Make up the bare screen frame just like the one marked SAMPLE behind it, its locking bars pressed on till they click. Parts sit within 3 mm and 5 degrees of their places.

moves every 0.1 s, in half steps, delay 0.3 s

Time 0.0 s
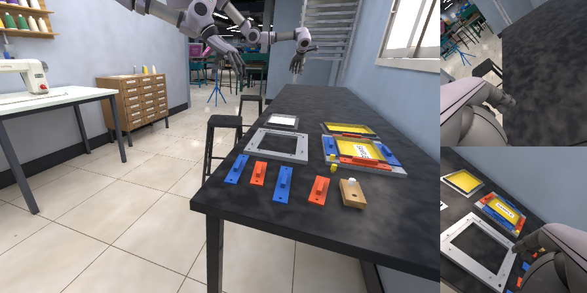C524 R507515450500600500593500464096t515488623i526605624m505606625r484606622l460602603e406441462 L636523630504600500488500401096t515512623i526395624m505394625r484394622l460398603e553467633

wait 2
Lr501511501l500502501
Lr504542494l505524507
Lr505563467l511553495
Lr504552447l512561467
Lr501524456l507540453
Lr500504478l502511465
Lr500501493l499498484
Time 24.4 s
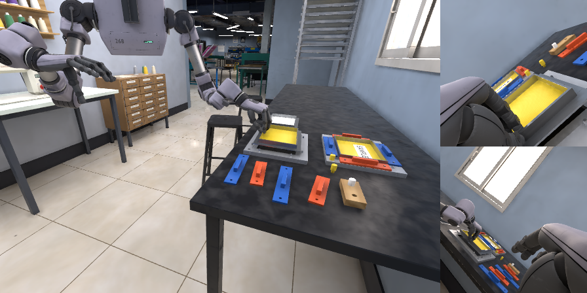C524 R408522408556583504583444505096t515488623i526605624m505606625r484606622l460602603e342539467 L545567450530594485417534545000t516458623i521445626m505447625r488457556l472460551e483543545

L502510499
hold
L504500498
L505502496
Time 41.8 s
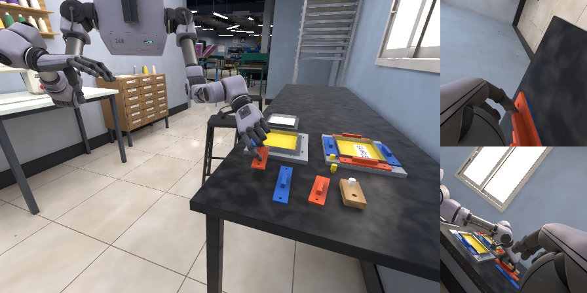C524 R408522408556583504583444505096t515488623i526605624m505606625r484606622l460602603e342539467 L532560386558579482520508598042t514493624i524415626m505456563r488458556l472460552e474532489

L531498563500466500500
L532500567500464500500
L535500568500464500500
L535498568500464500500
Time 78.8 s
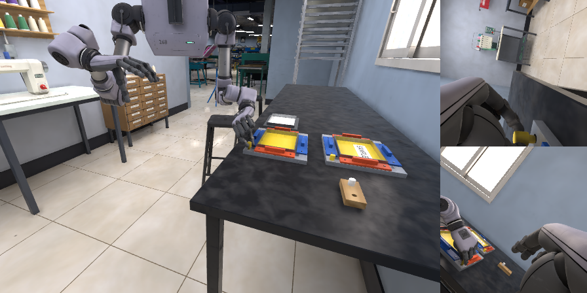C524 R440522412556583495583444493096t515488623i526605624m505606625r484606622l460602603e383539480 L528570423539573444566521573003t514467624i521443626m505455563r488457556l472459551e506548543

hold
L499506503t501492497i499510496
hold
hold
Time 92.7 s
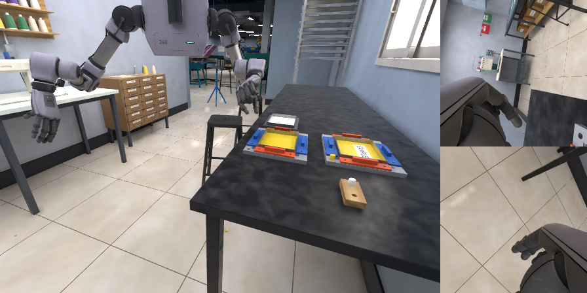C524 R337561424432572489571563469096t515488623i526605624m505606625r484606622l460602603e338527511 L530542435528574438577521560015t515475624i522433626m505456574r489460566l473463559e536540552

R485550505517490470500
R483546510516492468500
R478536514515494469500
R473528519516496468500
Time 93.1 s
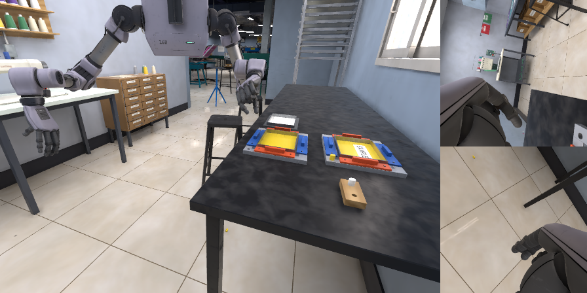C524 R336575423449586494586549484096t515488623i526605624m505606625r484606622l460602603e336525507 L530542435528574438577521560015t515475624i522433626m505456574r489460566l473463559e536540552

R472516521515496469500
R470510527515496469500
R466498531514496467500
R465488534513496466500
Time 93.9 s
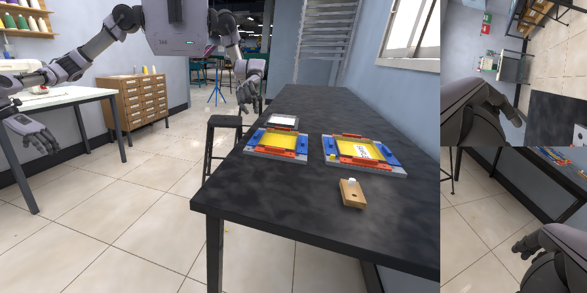C524 R326581434494599512600507497096t515488623i526605624m505606625r484606622l460602603e328514500 L530542435528574438577521560015t515475624i522433626m505456574r489460566l473463559e537540552

R496492506
hold
R500500500500500500500
hold
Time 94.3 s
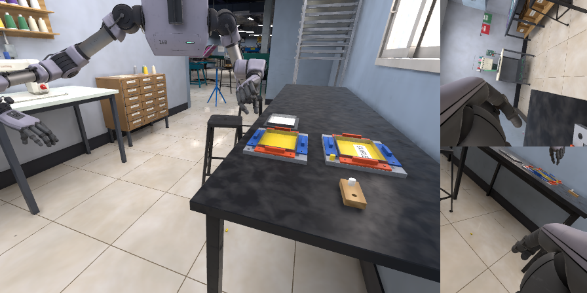C524 R323577437505599515600495500096t515488623i526605624m505606625r484606622l460602603e326510498 L530542434528574438577521560015t515475624i522433626m505456574r489460566l473463559e536540552

L497500499500502500500t500501500i500499500
L486500493502508499500
L474506490504518500500
L455522503508526503500
L444540526511532506500
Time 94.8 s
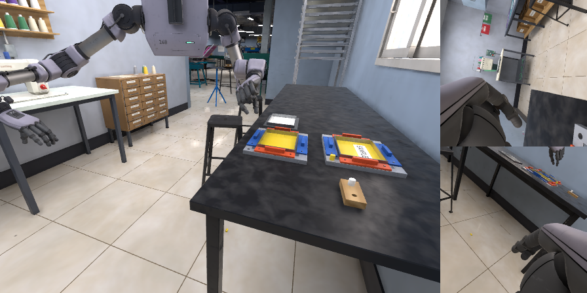C524 R323577438505599515600495500096t515488623i526605624m505606625r484606622l460602603e326510498 L529542434528574438578521560015t515475624i522433626m505456574r489460566l473463559e536540552

L435552549516534510500
L437558564518532511500
L443556572519530513500
L444554580520528515500
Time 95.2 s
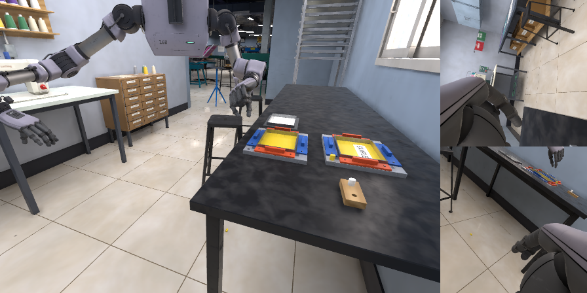C524 R323577437505599515600495500096t515488623i526605624m505606625r484606622l460602603e326510498 L521547435516577438586519547016t515476624i522432626m505456574r489460566l473463559e534542550

L447550587520524515500
L450548588518522516500
L452544592518522516500
L457540594518520516500
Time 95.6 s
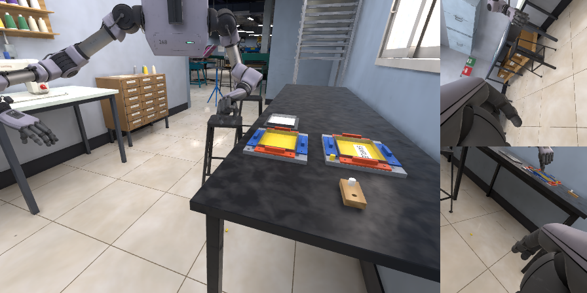C524 R323577437505599515600495500096t515488623i526605624m505606625r484606622l460602603e326510498 L507559450496585448593522530016t515476624i522432626m505456574r489460566l473463559e533539559

L459538598519518518500
L460534597519514518500
L462532601521514517500
L463530602518512516500
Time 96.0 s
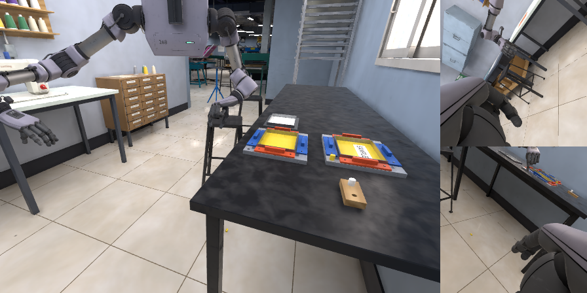C524 R323577438505599515600495500096t515488623i526605624m505606625r484606622l460602603e326510498 L497567467482589459594528520016t515476624i522432626m505456574r489460566l473463559e531534571

L468530604517510514500
L472530603519510513500
L477534605518508511500
L482538600518506510500
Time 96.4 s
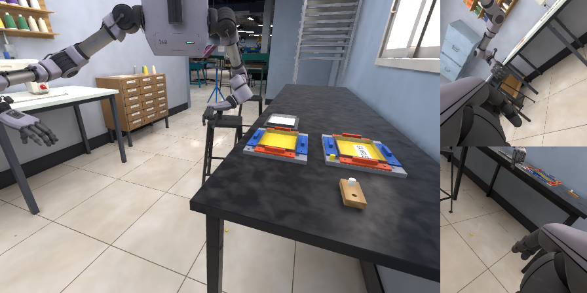C524 R323577437505599515600495500096t515488623i526605624m505606625r484606622l460602603e326510498 L487575492465590475591539514016t515476624i522432626m505456574r489460566l473463559e530527583

L488548600515506504500
L495560595514508498500
L504572582512508492500
L512584565508508488500
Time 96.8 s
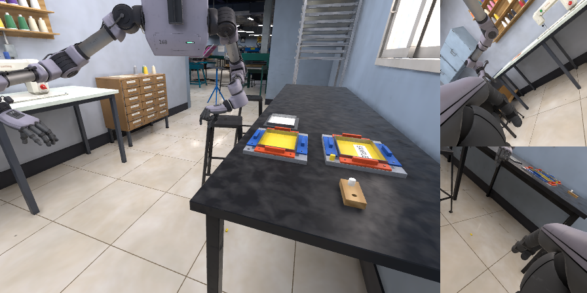C524 R323577438505599515600495500096t515488623i526605624m505606625r484606622l460602603e326510498 L481582514457589488588545514016t515476624i522432626m505456574r489460566l473463559e527518594

R500500500 L520594548504512480500
L524602529503514477500
L524604504502518475500
L524606485500522471500
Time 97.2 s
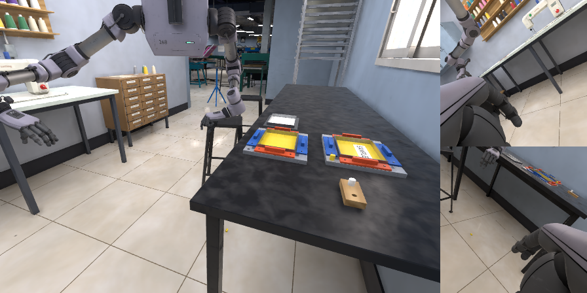C524 R323577438505599515600495500096t515488623i526605624m505606625r484606622l460602603e325510498 L482598532460592498591540513016t515476624i522432626m505456574r489460566l473463559e520516598

L522600461499524470500
L518590443498526472500
L513570432498526477500
L509550432497522479500
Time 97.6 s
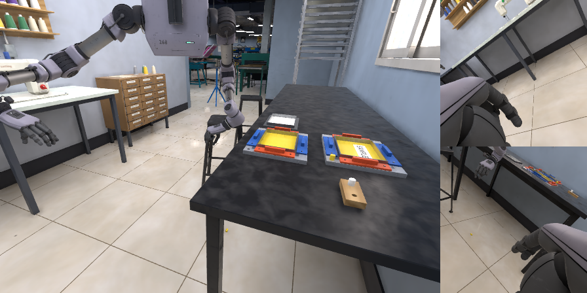C524 R323577438505599515600495500096t515488623i526605624m505606625r484606622l460602603e325510498 L486617536474597503597526504016t515476624i522432626m505456574r489460566l473463559e510526589

L505532447500516485500
L501520464500510489500
L501510482499506494500
L500502496
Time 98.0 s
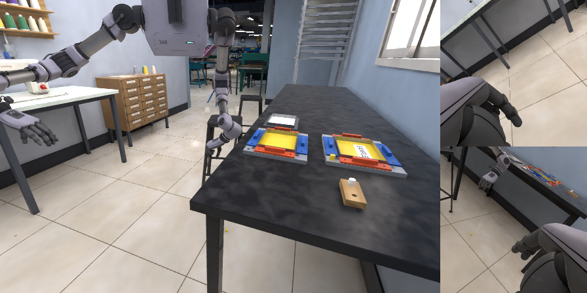C524 R323577437505599515600495500096t515488623i526605624m505606625r484606622l460602603e325510498 L491636522494600504598507484016t515476624i522432626m505456574r489460566l473463559e500538572

hold
hold
hold
R500504500 L500504500
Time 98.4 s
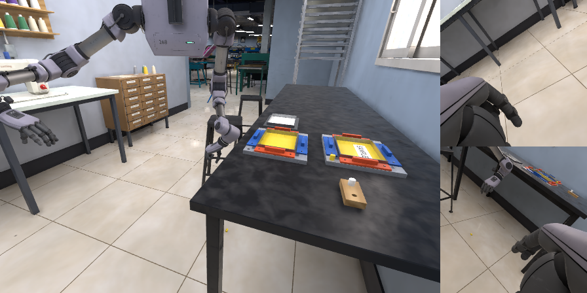C524 R323577438505599515600495500096t515488623i526605624m505606625r484606622l460602603e325510498 L491639518499600504598502479016t515476624i522432626m505456574r489460566l473463559e497541566

R500510500e501510497 L500510500e502510499
R500516500e499518498 L502516499e501518502
R500522500e500524500 L500522500e501526502
R500528500e500528500 L500528500e501530502
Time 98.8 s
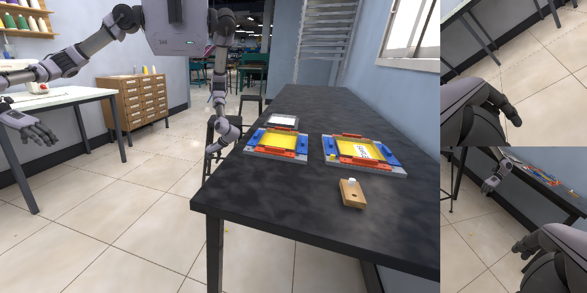C524 R323578438505599515600495500096t515488623i526605624m505606625r484606622l460602603e326510498 L491639518499600504598502479016t515476624i522432626m505456574r489460566l473463559e497541566

R500536500e500536500 L500536500e500536500
R500540500e502540499 L500540500e502540499
R500548500e503546497 L500548500e501542497
R500552500e506550495 L500552500e502544495
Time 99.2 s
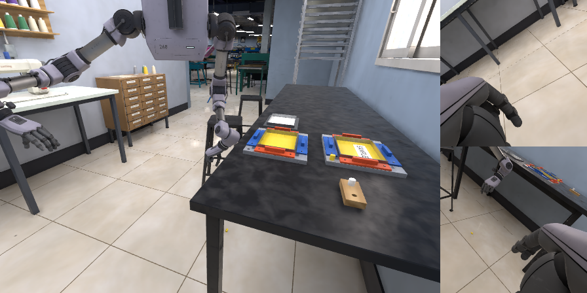C524 R323583438505599515600495500096t515488623i526605624m505606625r484606622l460602603e326515498 L491645518499600504598502479016t515476624i522432626m505456574r489460566l473463559e497546566

R500546500e503544497 L500546500e501542497
R500542500e502542499 L500542500e502540499
R500540500e500542500 L500540500e500540500
R500540500e500542500 L500540500e501542502
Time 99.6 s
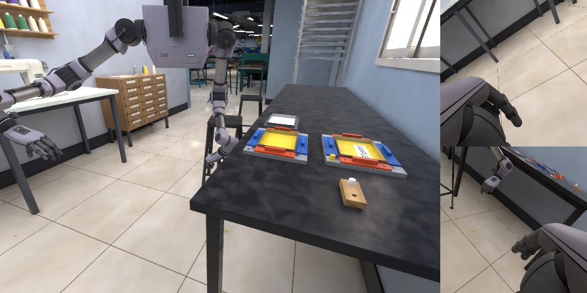C524 R323594438506599515600494500096t515488623i526605624m505606625r484606622l460602603e326524497 L491655518499600504598502479016t515476624i522432626m505456574r489460566l473463559e497555565

R500540500e500542500 L500540500e501542502
R500542500e502542499 L500542500e500542500
R500540500e500542500 L500540500e501540502
R500538500e498540501 L500536500e501540502
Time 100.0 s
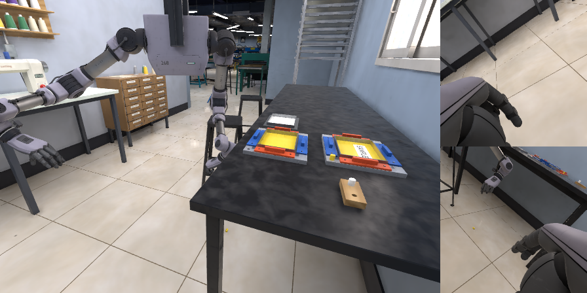C524 R323602438505599515600495500096t515488623i526605624m505606625r484606622l460602603e327533497 L492664518499600504598502479016t515476624i522432626m505456574r489460566l473463559e497564565

R500542500e500542500 L500542500e501542502
R500542500e500542500 L500542500e501542502
R500544500e502544499 L500544500e500544500
R500542500e500542500 L500542500e501542502
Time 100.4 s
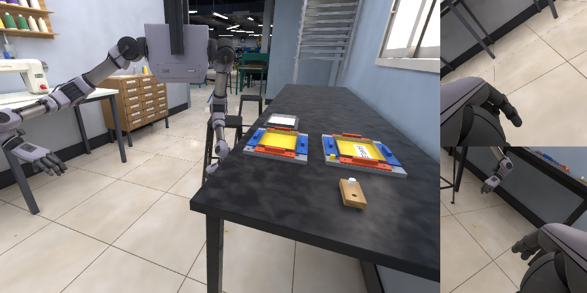C524 R323611438505599515600495500096t515488623i526605624m505606625r484606622l460602603e327542497 L492672518499600504598502479016t515476624i522432626m505456574r489460566l473463559e497572565

R500542500e500542500 L500542500e501542502
R500540500e498540501 L500540500e501542502
R500544500e502544499 L500544500e500542500
R500542500e502542499 L500542500e500542500
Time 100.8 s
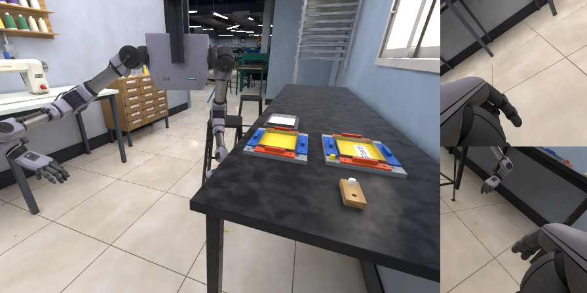C524 R323620438505599515600495500096t515488623i526605624m505606625r484606622l460602603e327551497 L492682518499600504598502479016t515476624i522432626m505456574r489460566l473463559e497581565

R500540500e500542500 L500542500e500542500
R500540500e498542501 L500540500e501542502
R500544500e502544499 L498544501e500544500
R500542500e502542499 L500542500e500542500
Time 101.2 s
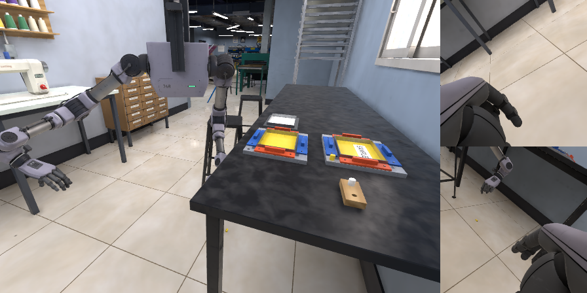C524 R323628438505599515600495500096t515488623i526605624m505606625r484606622l460602603e327560497 L491689518499600504598502479016t515476624i522432626m505456574r489460566l473463559e497590565

R500542500e500542500 L500542500e501542502
R500542500e500542500 L500542500e501542502
R500542500e500542500 L500540500e501542502
R500544500e502544499 L500544500e502544499
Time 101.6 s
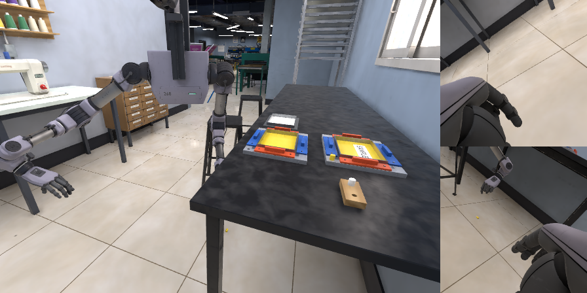C524 R323638438505599515600495500096t515488623i526605624m505606625r484606622l460602603e327569497 L491700518499600504598502479016t515476624i522432626m505456574r489460566l473463559e497599565

R500540500e500540500 L500540500e501542502
R500540500e500542500 L500540500e501542502
R500542500e500542500 L500542500e501542502
R500542500e500542500 L500542500e500542500
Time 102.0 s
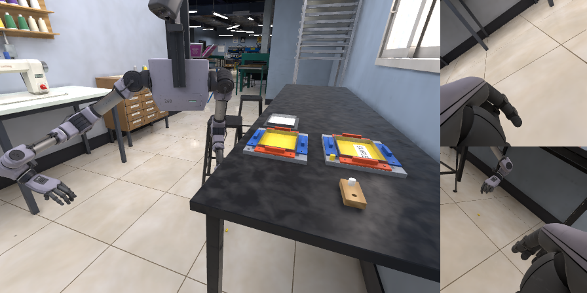C524 R323647438505599515600495500096t515488623i526605624m505606625r484606622l460602603e327578497 L491709518499600504598502479016t515476624i522432626m505456574r489460566l473463559e497608565

R500540500e500540500 L500540500e501540502
R500542500e500542500 L500542500e500542500
R500542500e500542500 L500542500e500542500
R500542500e500542500 L500542500e502542499
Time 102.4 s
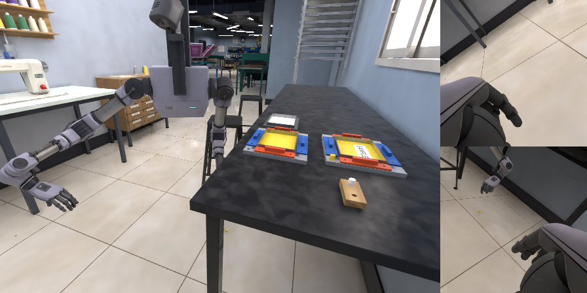C524 R323656438505599515600495500096t515488623i526605624m505606625r484606622l460602603e327587497 L491717518499600504598502479016t515476624i522432626m505456574r489460566l473463559e497617565

R500540500e500542500 L500540500e501542502
R500542500e500542500 L500542500e500542500
R500542500e500542500 L500542500e500542500
R500538500e498540501 L500538500e501540502
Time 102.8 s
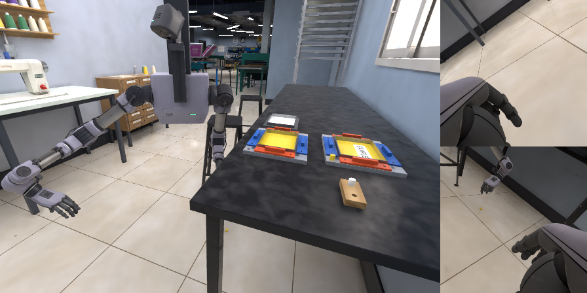C524 R323665438505599515600495500096t515488623i526605624m505606625r484606622l460602603e327596497 L491726518499600504598502479016t515476624i522432626m505456574r489460566l473463559e497626565

R500532500e495536502 L500532500e500540504
R500526500e493532503 L500528500e499536507
R498520501e496524502 L500522500e500526504
R498514501e500514500 L500514500e500514500
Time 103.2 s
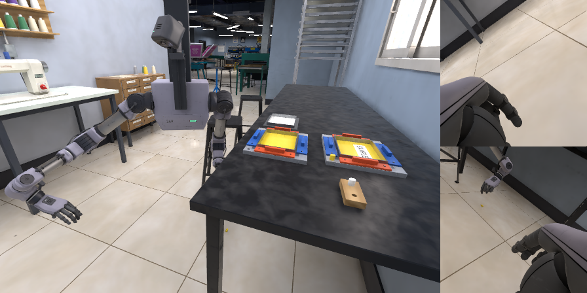C524 R323673438505599515600495500096t515488623i526605624m505606625r484606622l460602603e326605497 L492735518499600504598502479016t515476624i522432626m505456574r489460566l473463559e497635565

R500508500e502508499 Le502506499
hold
L500502500
hold
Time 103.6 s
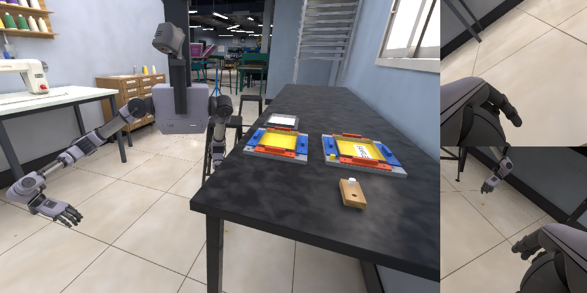C524 R322677438505599515600495500096t515488623i526605624m505606625r484606622l460602603e325610498 L491738518499600504598502479016t515476624i522432626m505456574r489460566l473463559e497641566

hold
hold
R500508500e502508499 L499508498e502506499
R500522500e502522499 L499520498e502520499
R502534499e500534500 L500532500e500534500
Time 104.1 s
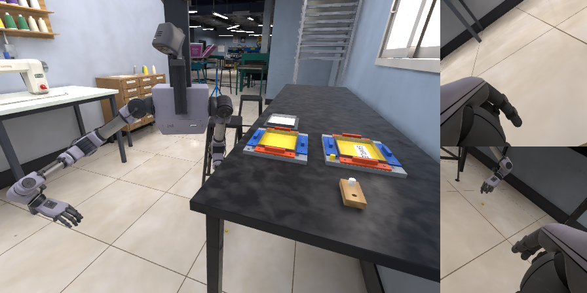C524 R323677438505599515600495500096t515488623i526605624m505606625r484606622l460602603e325610498 L491739518499600504598502479016t515476624i522432626m505456574r489460566l473463559e497641566

R500532500e500534500 L501534502e501536502
R500520500e498522501 L501522502e501522502
hold
R500502500
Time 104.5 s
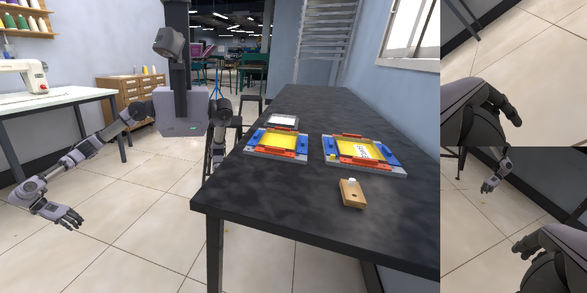C524 R323683437505599515600495500096t515488623i526605624m505606625r484606622l460602603e326614498 L491744518499600504598502479016t515476624i522432626m505456574r489460566l473463559e497645566

hold
hold
hold
L517510503
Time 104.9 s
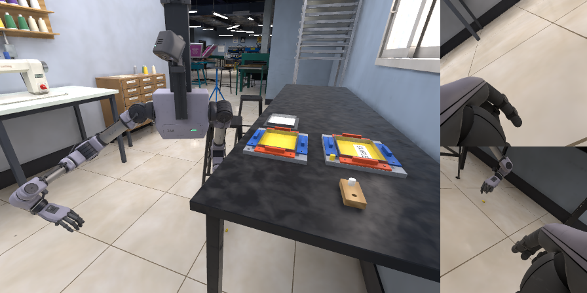C524 R323684438505599515600495500096t515488623i526605624m505606625r484606622l460602603e325617498 L491745518499600504598502479016t515476624i522432626m505456574r489460566l473463559e497648566

L534522507
L555534510
L565542512
L571546512
L569546512
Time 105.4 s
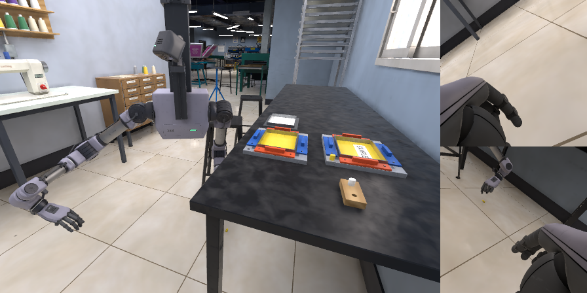C524 R322684438505599515600495500096t515488623i526605624m505606625r484606622l460602603e325617498 L494748518499600504598502479016t515476624i522432626m505456574r489460566l473463559e500648565

L558544511
L542542510
L522534505
L508528503
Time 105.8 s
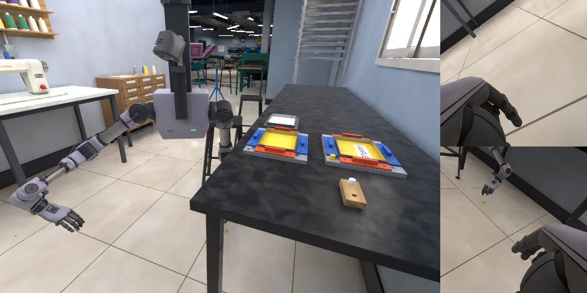C524 R323684438505599515600495500096t515488623i526605624m505606625r484606622l460602603e325617498 L509757521499600505598502479016t515476624i522432626m505456574r489460566l473463559e512650560

L500516500
hold
hold
hold
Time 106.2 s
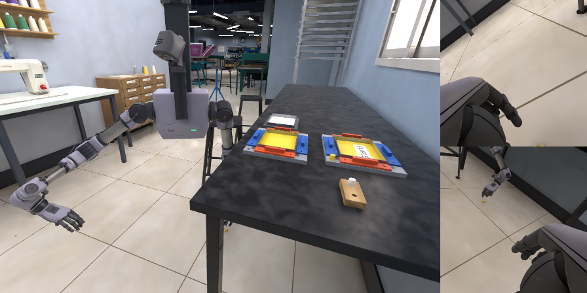C524 R323684438505599515600495500096t515488623i526605624m505606625r484606622l460602603e325617498 L515764523499600504598502479016t515476624i522432626m505456574r489460566l473463559e517652553

L501510497498494501500
L502520495496488502500
L504532494496486502500
L504538494496486502500
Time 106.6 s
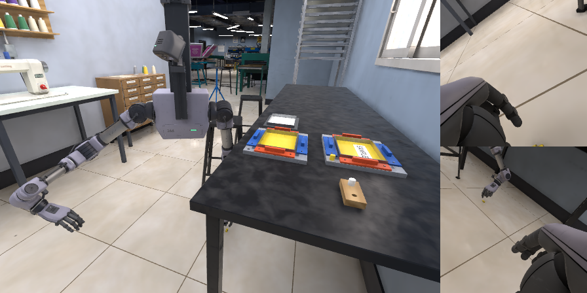C524 R323684438505599515600495500096t515488623i526605624m505606625r484606622l460602603e325617498 L515765523499600504598502479016t515476624i522432626m505456574r489460566l473463559e516652552

L502536495496490502500
L501526497
L500518500
L501512502
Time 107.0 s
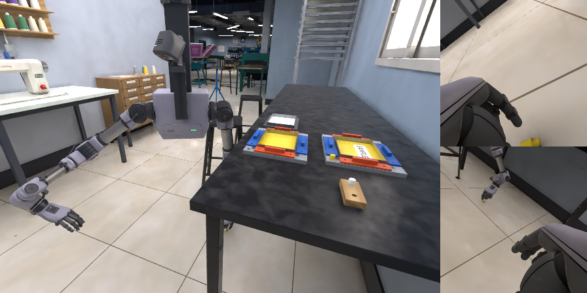C524 R323684438505599515600495500096t515488623i526605624m505606625r484606622l460602603e325617498 L515771522498600502599503488016t515476624i522432626m505456574r489460566l473463559e518653545

hold
hold
hold
L498500501
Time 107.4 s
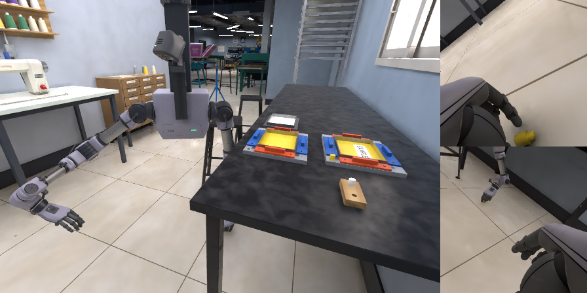C524 R323684437505599515600495500096t515488623i526605624m505606625r484606622l460602603e325617498 L515775521497600501599503490016t515476624i522432626m505456574r489460566l473463559e519654536

hold
hold
hold
L500502500
L500506500
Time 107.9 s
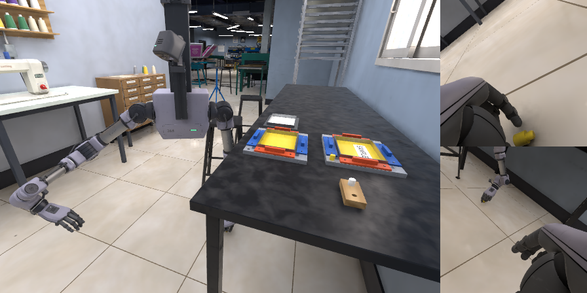C524 R323684438505599515600495500096t515488623i526605624m505606625r484606622l460602603e325617498 L515776521497600501599503490016t515476624i522432626m505456574r489460566l473463559e519654536

L500506500500502500500
L500500500500500500500
hold
L498500501
Lt500501500
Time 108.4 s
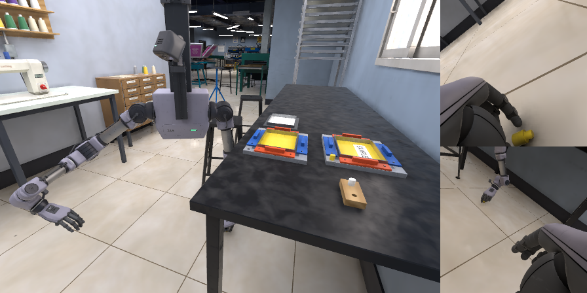C524 R323684438505599515600495500096t515488623i526605624m505606625r484606622l460602603e325617498 L516776521497600501599503489015t515474624i522432626m505456574r489460566l473463559e519654534

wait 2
Li500502500
Lt500497500i500506499
L501500497t500496500
Li500506500
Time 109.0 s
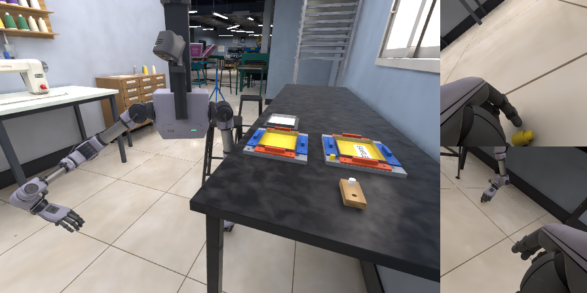C524 R323684438505599515600495500096t515488623i526605624m505606625r484606622l460602603e325617498 L515776521497600501599503489016t515475624i522432626m505456574r489460566l473463559e519654535

Lt500496500
Lt500496500i500504500
Lt500496500i500506500
Lt500496500
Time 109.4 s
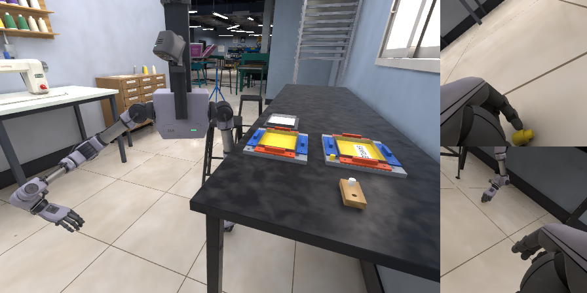C524 R323684438505599515600495500096t515488623i526605624m505606625r484606622l460602603e325617498 L516776521497600501599503489011t515473624i522438625m505456574r489460566l473463559e519654534

Lt500495500i500505500
Lt500497499i500504498
Lt500491497i499509496m500500498r500500498l500500499
Lt501486496i499514494m500500497r500500497l500500497
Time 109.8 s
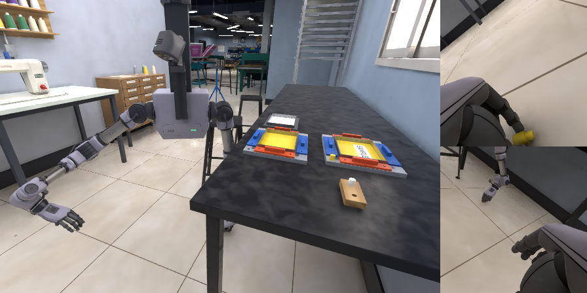C524 R323684438505599515600495500096t515488623i526605624m505606625r484606622l460602603e325617498 L516776521497600501599503489006t515470624i521442626m505456574r489460566l473463559e519654534

Lt502485495m500500497
Li499514495m500500497r500500497
Lm500500497r500500497l500500498
Li499514494m500500497l500500498
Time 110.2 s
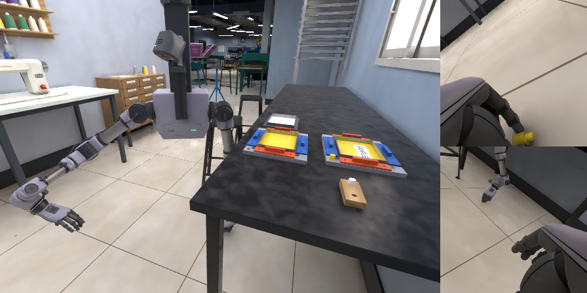C524 R323684438505599515600495500096t515488623i526605624m505606625r484606622l460602603e325617498 L515776521497600501599503489004t514469624i521444625m505456572r489460564l473463558e519654534

Lm500500497r500500497l500500498
Lm500500497l500499498
Lt504486496m500500497r500499497l500499498
L500496500
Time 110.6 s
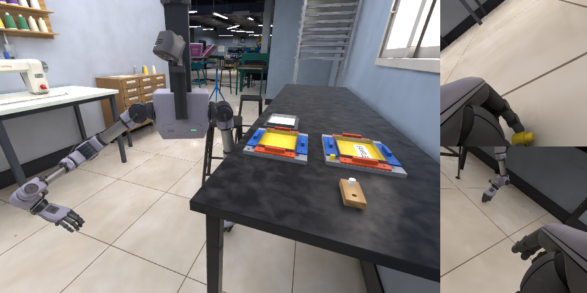C524 R323684438505599515600495500096t515488623i526605624m505606625r484606622l460602603e325617498 L515776521497600501599503489003t514468624i521444626m505456569r489460561l473463555e519654534

L500490500m500500497r500499498l500499498
L496480502
L495470502
L487464501t504486496m500499499r500499499l500499499
